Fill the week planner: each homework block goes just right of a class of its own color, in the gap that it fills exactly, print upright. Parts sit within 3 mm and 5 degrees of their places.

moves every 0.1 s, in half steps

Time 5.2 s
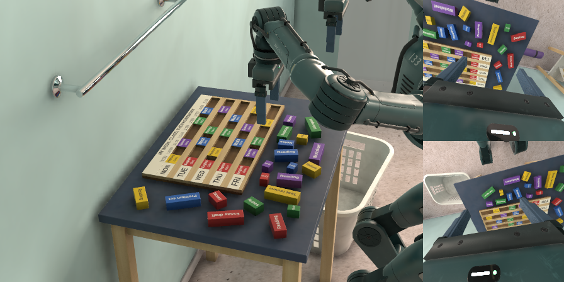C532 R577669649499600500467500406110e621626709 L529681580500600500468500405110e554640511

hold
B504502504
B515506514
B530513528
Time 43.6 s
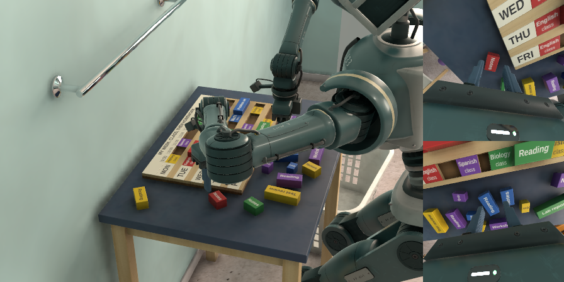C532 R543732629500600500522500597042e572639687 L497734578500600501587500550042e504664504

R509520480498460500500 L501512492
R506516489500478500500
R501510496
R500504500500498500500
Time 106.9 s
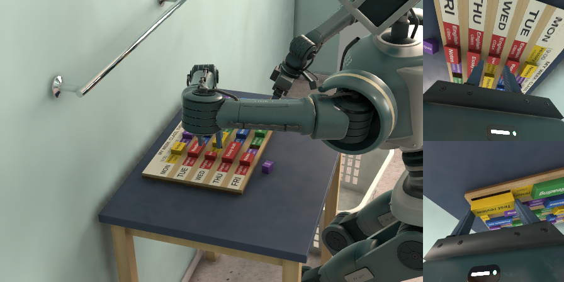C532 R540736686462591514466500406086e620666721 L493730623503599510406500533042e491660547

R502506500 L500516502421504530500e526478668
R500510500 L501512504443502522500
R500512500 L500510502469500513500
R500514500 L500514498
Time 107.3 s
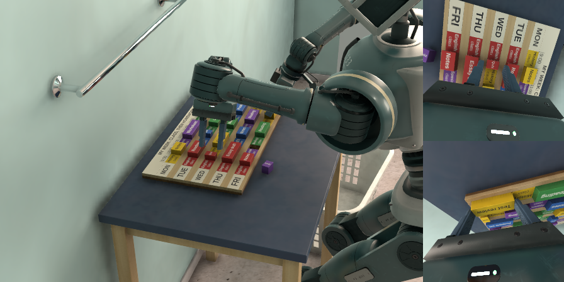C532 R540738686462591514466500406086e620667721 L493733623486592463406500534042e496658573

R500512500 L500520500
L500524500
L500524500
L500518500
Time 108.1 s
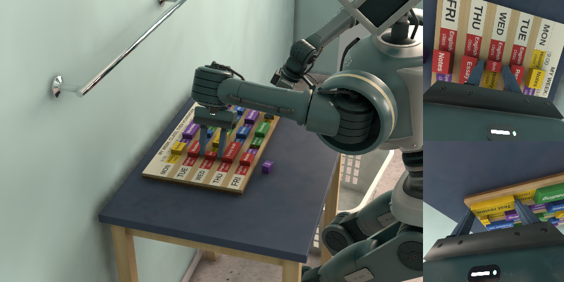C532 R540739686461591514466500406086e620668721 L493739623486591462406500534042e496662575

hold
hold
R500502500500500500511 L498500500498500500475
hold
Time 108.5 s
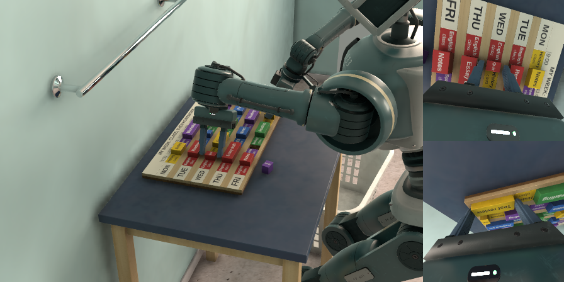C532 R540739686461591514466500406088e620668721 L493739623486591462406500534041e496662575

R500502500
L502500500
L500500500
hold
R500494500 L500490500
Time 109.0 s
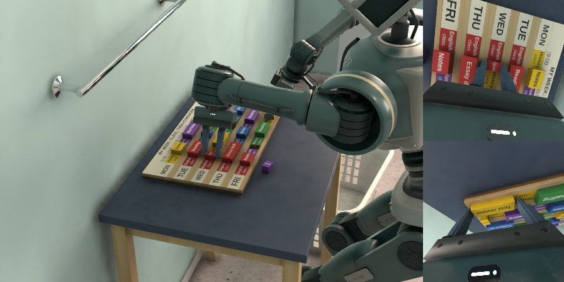C532 R540739686461591514466500406097e620668721 L493739623486591461406500534029e496662575

R500478500 L500464500
R500462500 L500456500
R500454500 L500482500
R500460500 L500510500
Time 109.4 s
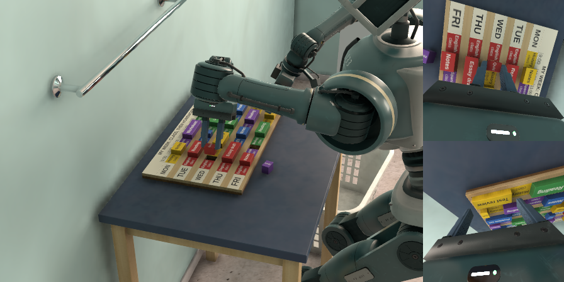C532 R540734686461591514466500406097e621665721 L493733623486591461406500534029e496659574

R500476502 L500516500500498498500
R500488502 L500510502
hold
hold
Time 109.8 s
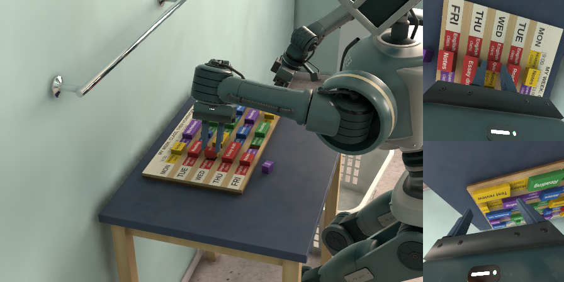C532 R540729686461591514466500406097e622664721 L493735623487591461406501533029e496660574

hold
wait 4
L500502498
L500504498500498502500
L500510498e500500502
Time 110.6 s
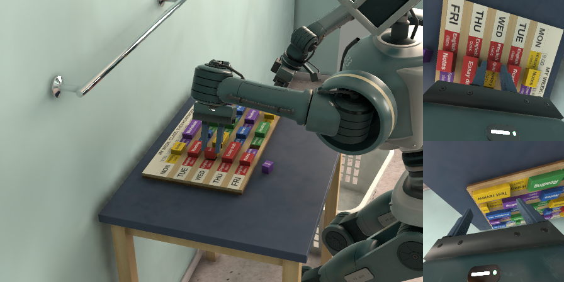C532 R540729686461591514466500406097e622664721 L493736623486591461406500533029e496660574

L500514500e503498504
Re496494499 L500516500e503502504
L500514500e500506502
Le500504500
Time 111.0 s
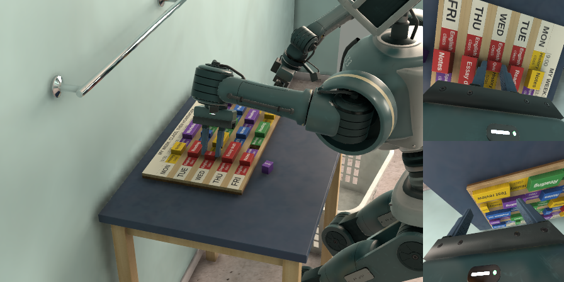C532 R540729686461591514466500406097e621663721 L493739623486591461405500533029e496661575

R500502500
hold
hold
L502500502500500500510
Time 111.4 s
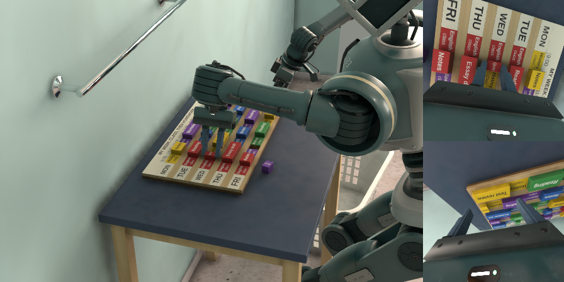C532 R540729686461591514466500406097e621663721 L493739623486591461405500533029e496661575

L500500502500500500508
L500500500
hold
L500498500
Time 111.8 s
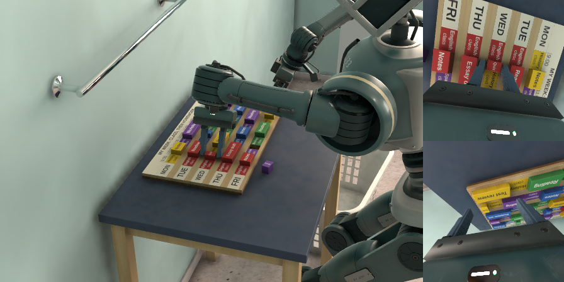C532 R540729686461591514466500406097e621663721 L493739623486591461405500533037e496661575

L500484500
L502466500
L508456497504502497500
L518458495506504497500
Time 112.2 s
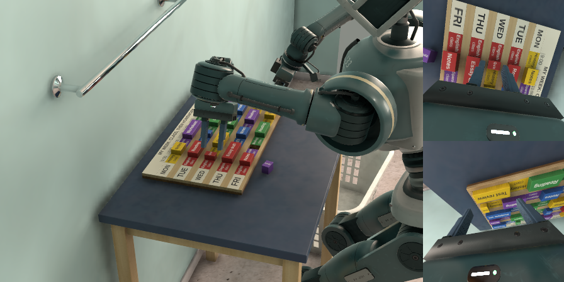C532 R540729686461591514466500406097e621663721 L494733623487592462406500533037e496658573

L544472485513510494500
L572486479521514491500
L593494472527516488500e485488436
L607498468530516486500e489490439
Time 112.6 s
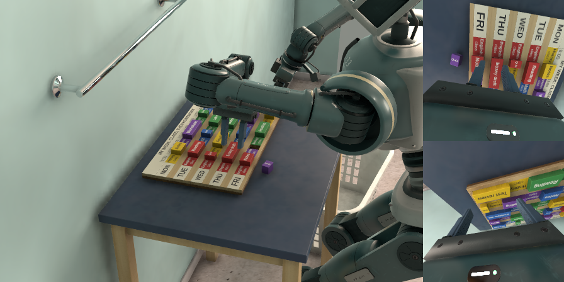C532 R540729686461591514466500406097e621663721 L508729619489597477409500542037e494655563

L603506469528516484500
L593514472524516484500
L574520479520512487500
L552524484515508490500
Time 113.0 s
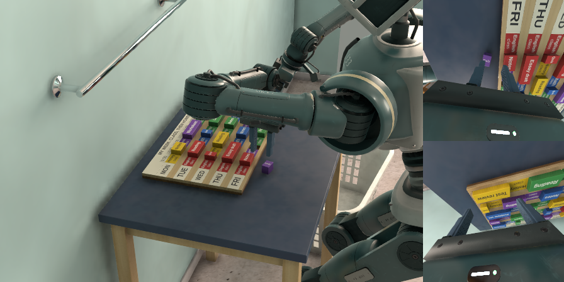C532 R540729686461591514466500406097e621663721 L528732613498600498415499552037e492657553

L531524489507506493500
L514518496
L504510499
hold
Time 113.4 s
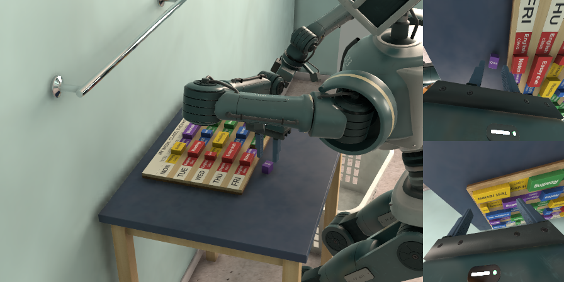C532 R540729686461591514466500406097e621663721 L531735612500600499416500554037e491660552

L500500500502500500500
hold
hold
hold
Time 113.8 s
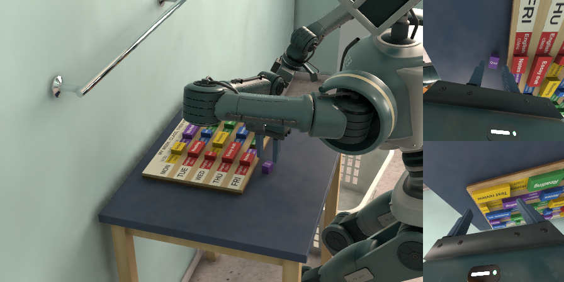C532 R540729686461591514466500406097e621663721 L531735612500600500416500554037e491660552

L500510500
L500520500500496500500
L500528500
L498530500
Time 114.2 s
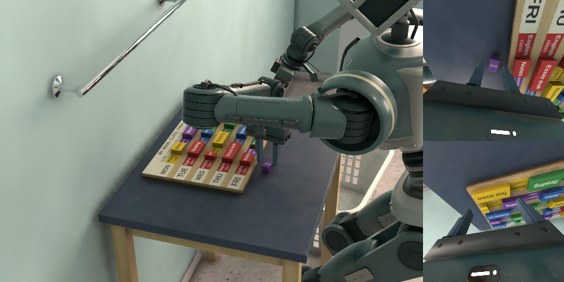C532 R540729686461591514466500406097e621663721 L531739612500600500415500552037e491662552

L500522500
L500514500
hold
hold
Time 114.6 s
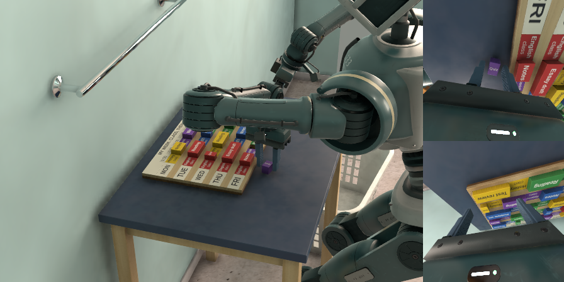C532 R540729686461591514466500406097e621663721 L531742612500600500415500553037e491664553

hold
L500500500500500500476
hold
hold
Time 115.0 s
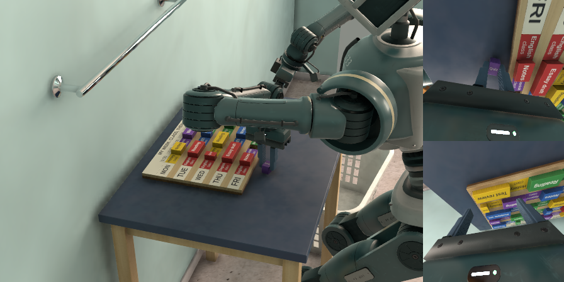C532 R540729686461591514466500406097e621663721 L531742612500600500415500553021e491664553

hold
hold
hold
L500486500
L498460500500500500490e504470497
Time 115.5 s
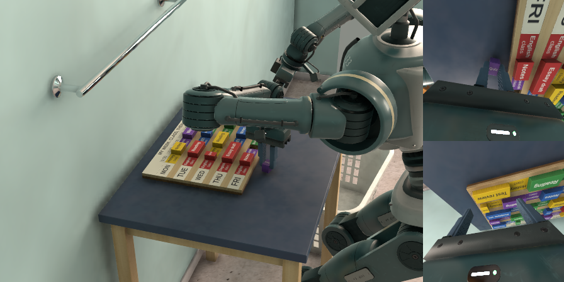C532 R540729686461591514466500406097e621663721 L531740612500600500415500553020e491664553

L498446502500504500500
L499448504500514500500
L496462513498530500500
L492478527500552500500
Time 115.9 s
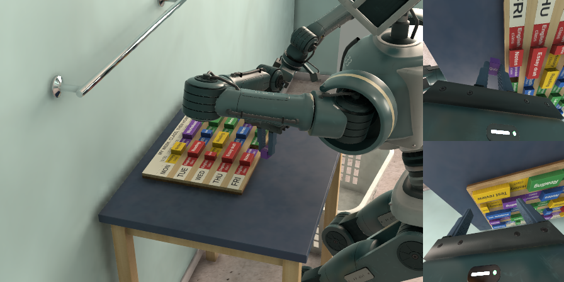C532 R540729686461591514466500406097e621663721 L530731614500600500425500566020e492657552

L488492542500568500500
L485498549500576500500
L485500551500578500500e506502542
L483500553502580500500e505504538
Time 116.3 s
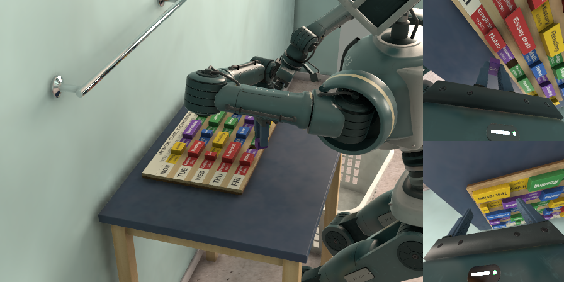C532 R540729686461591514466500406097e621663721 L527730624500600499471501596020e493658559

L483504551502576500500e508506539
L487510546502574500500
L489518538500564500500
L490522530500552502500
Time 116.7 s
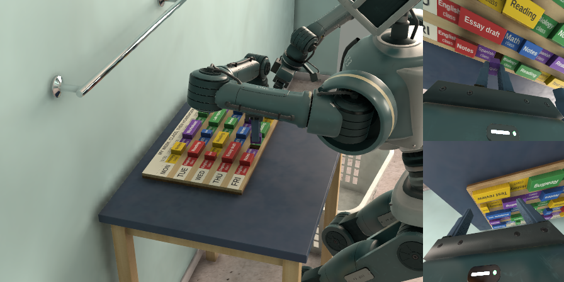C532 R540729686461591514466500406097e621663721 L524733634500600499521501598020e494660567

L495524519500536502500
L497520508502518500500
L499514504502508500500
hold
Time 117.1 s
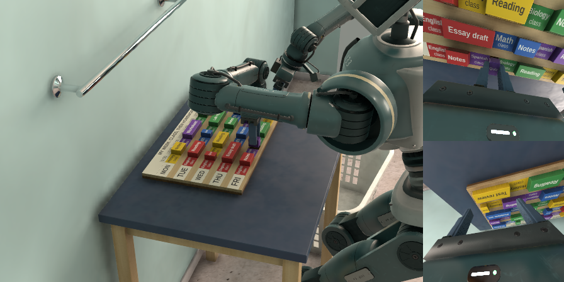C532 R540729686461591514466500406097e621663721 L524736636500600500534500594020e494663569

L500500500
hold
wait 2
L500502500
L500504500498498500500
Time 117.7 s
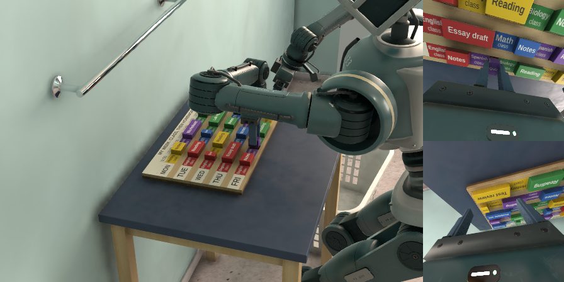C532 R540729686461591514466500406097e621663721 L524736635500600500533500594020e494663569

L500510500
L500514500500500500500
L500514500
L500514500
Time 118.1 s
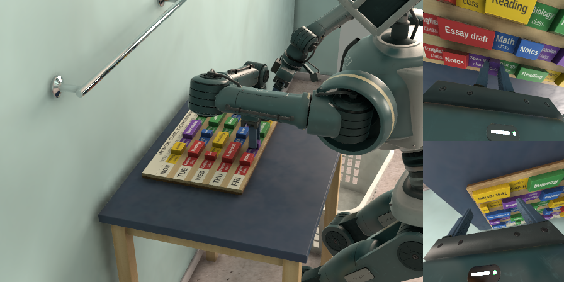C532 R540729686461591514466500406097e621663721 L524739635500600500533500594020e494664570

L500510500
hold
hold
L500500500500500500511
hold
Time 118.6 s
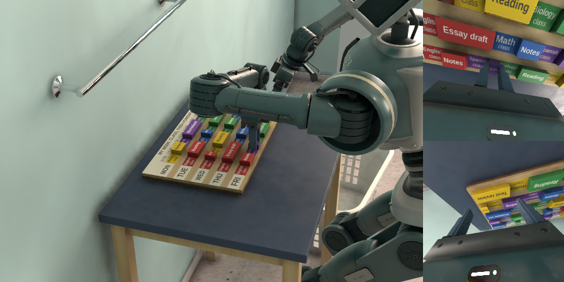C532 R540729686461591514466500406097e621663721 L524740635500600500533500594020e494665570

hold
hold
L500498500
R504498497500500498500 L500482500
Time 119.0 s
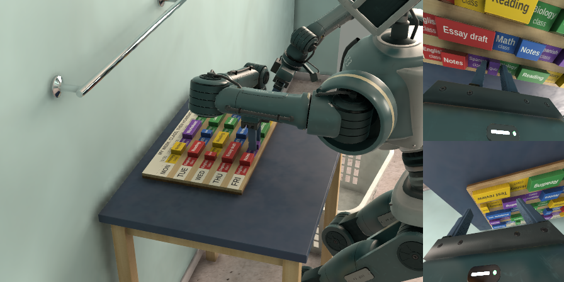C532 R540729686461591514466500406097e621663721 L524739635500600500533500594031e494665570

R509494495499500496500 L500466498e502472498
R522484487497500490500 L499454492e501466492
R535476479493500483500 L495450482e497470476
R545470473493500477500 L492452457
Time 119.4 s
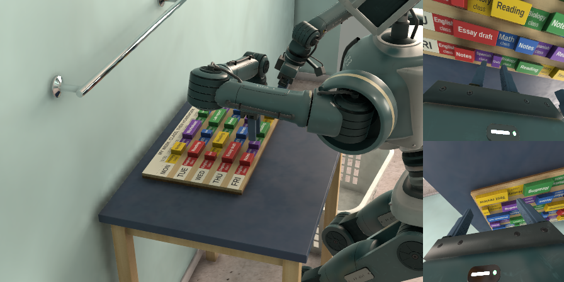C532 R545726684468594512466500406097e622661721 L523731634500600500533500594031e494659567

R550466470492500475500 L487454427
R554464468490500473500 L482452404
R554466468490500473500 L481452396
R551468472492500475500 L483454397
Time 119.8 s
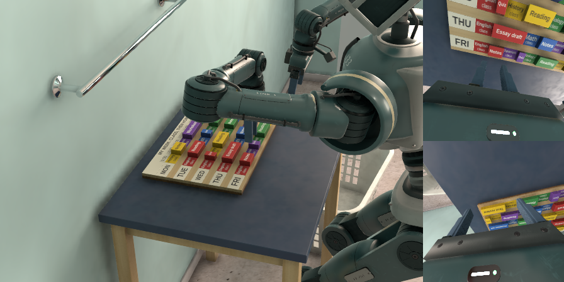C532 R556719677486599505466500406097e622657721 L520721615499600500533500594031e492655546

R545472475493500479500 L485460409e513484395
R534478481493500483500 L488468429
R524484486496500488500 L490476447
R513490492497500492500 L494486471
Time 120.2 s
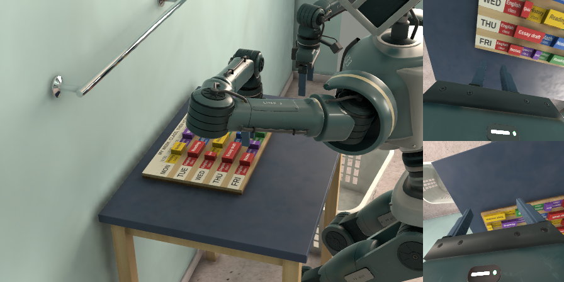C532 R563713673498600501466500406097e622654720 L517714599499600500533500594031e495653528

R507496495 L498494486
hold
hold
hold
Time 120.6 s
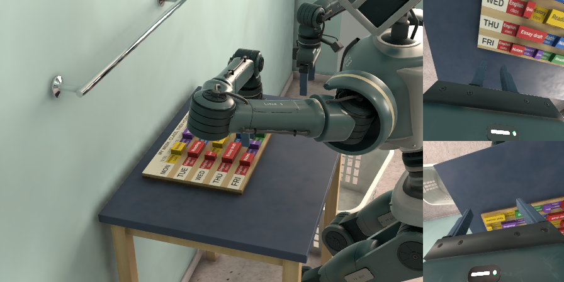C532 R564713672500600500466500406097e622654720 L517713597500600500533500594031e496653526

hold
hold
hold
hold
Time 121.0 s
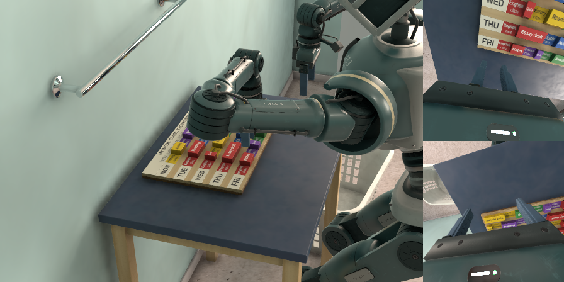C532 R564713672500600500466500406097e622654720 L517713597500600500533500594031e496653526

hold
hold
hold
hold
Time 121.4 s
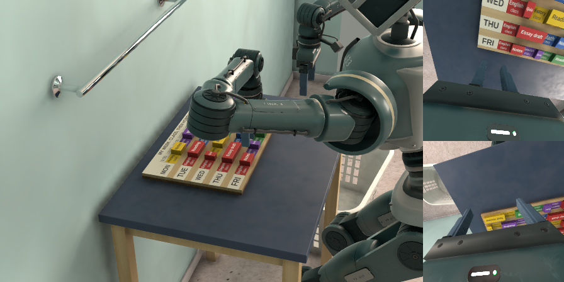C532 R564713672500600500466500406097e622654720 L517713597500600500533500594031e496653526

done
